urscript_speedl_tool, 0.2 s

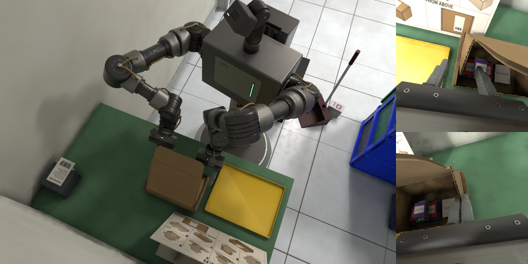R -187 1180 445, -31 60 -74, -92 0 38, 2. L 16 1182 358, -26 74 -62, -92 1 40, 56. Base. Camera 1310, -1 90 44, 100 1 0

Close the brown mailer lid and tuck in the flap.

speedl(in_tool([0.000, 0.000, 0.000, 0.00, 0.00, 0.00]), a=5) # right
rq_move(255) # right
speedl(in_tool([0.002, 0.001, 0.002, 0.00, 0.02, 0.01]), a=5) # left
rq_move(48) # left
set_base([0.000, 0.000, 0.00])
